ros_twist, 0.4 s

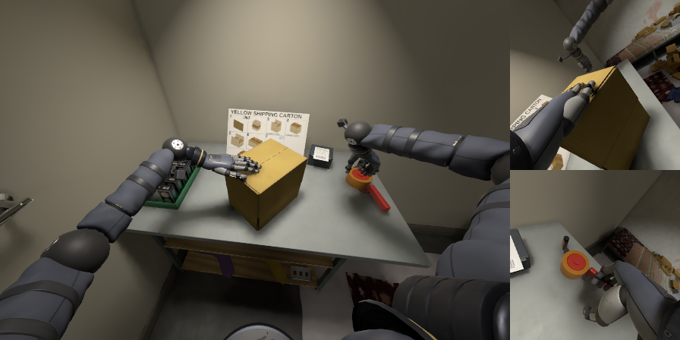R 486 -579 943, 10 2 -99, -14 -99 -3, 44, tips 15 17 124, 21 76 125, 4 76 125, -13 77 122, -28 79 109. L 563 -97 956, -7 -33 -94, 19 92 -34, 30, tips 55 -104 74, 26 -143 96, 4 -154 101, -17 -145 98, -40 -125 83. Base. Head -19 41. Camera 128 -27 1397, 71 -24 -66, -33 -95 0

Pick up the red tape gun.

right_twist: {linear: {x: -0.053, y: -0.232, z: -0.147}, angular: {x: -0.06, y: -0.06, z: -0.30}}
right_gripper: {position: 0.044}
right_thumb: {thumb_x: 0.000, thumb_y: 0.000, thumb_z: 0.000}
right_index: {index_x: 0.000, index_y: 0.000, index_z: 0.000}
right_middle: {middle_x: 0.000, middle_y: 0.000, middle_z: 0.000}
right_ring: {ring_x: 0.000, ring_y: 0.000, ring_z: 0.000}
right_little: {little_x: 0.000, little_y: 0.000, little_z: 0.000}
left_twist: {linear: {x: 0.000, y: 0.000, z: 0.000}, angular: {x: 0.00, y: 0.00, z: 0.00}}
left_gripper: {position: 0.015}
left_thumb: {thumb_x: 0.000, thumb_y: 0.000, thumb_z: 0.000}
left_index: {index_x: 0.001, index_y: 0.003, index_z: 0.003}
left_middle: {middle_x: 0.000, middle_y: 0.003, middle_z: 0.003}
left_ring: {ring_x: -0.003, ring_y: 0.000, ring_z: 0.002}
left_little: {little_x: 0.000, little_y: 0.000, little_z: 0.000}
cmd_vel: {linear: {x: 0.000, y: 0.000}, angular: {z: 0.000}}
head: {pan: 0.00, tilt: 0.00}
